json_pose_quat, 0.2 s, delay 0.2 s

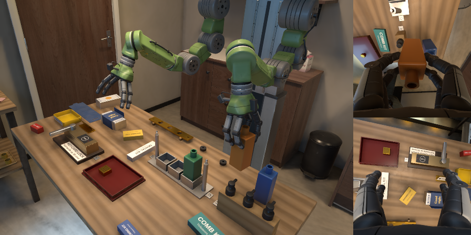R 617 -272 1060, 47 -7 -88, 13 -98 14, 126, tips 18 -74 147, 18 74 147, -18 74 147, -18 -74 147. L 509 284 1073, 2 21 -98, -99 12 0, 44, tips 18 30 146, 18 -30 146, -18 -30 146, -18 30 146. Base. Camera 1131 599 1496, -63 -62 -47, -71 71 3
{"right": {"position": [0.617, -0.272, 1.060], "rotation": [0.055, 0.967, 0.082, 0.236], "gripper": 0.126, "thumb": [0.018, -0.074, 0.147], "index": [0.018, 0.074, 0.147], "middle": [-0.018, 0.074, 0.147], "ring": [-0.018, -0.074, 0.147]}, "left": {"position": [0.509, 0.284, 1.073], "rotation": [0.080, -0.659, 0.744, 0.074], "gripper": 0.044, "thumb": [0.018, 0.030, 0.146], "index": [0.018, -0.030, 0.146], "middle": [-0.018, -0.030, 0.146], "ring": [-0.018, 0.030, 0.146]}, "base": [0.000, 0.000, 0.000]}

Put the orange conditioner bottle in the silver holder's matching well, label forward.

{"right": {"position": [0.618, -0.272, 1.061], "rotation": [0.054, 0.967, 0.082, 0.236]}, "left": {"position": [0.530, 0.183, 1.085], "rotation": [0.074, -0.684, 0.722, 0.072], "gripper": 0.029, "thumb": [0.018, 0.012, 0.142], "index": [0.018, -0.005, 0.139], "middle": [-0.018, -0.005, 0.139], "ring": [-0.018, 0.005, 0.138]}}
